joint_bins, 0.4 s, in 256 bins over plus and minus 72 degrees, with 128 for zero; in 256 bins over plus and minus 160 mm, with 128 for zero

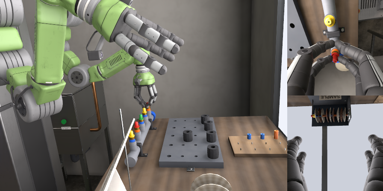R joints 30 -2 49 103 67 -123 -62, 568 -362 367, 82 0 -57, 0 100 0, 126, tips 18 -74 147, 18 74 147, -18 74 147, -18 -74 147. L joints 1 -33 60 90 114 155 103, 387 201 91, 0 0 -100, -99 17 0, 0, tips 18 5 146, 18 -8 146, -18 -11 146, -18 13 146. Torso joints 734. Base. Camera 613 -794 409, -22 94 -26, 97 20 -10

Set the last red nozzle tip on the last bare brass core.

128 128 128 128 128 128 128 255 128 128 128 128 128 128 128 128 128 128 128 128 128 128 128 128 128 128 128 25 128 139 129 128 117 129 128 119 129 128 137 129 128 128 128 128
